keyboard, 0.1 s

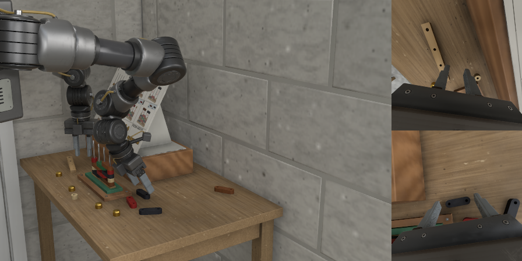R -166 552 1395, 38 88 27, 59 -1 -80, 79. L -402 533 1660, 0 100 0, 99 0 -13, 34. Camera 589, 0 26 96, 100 1 0

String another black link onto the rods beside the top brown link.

R> f4
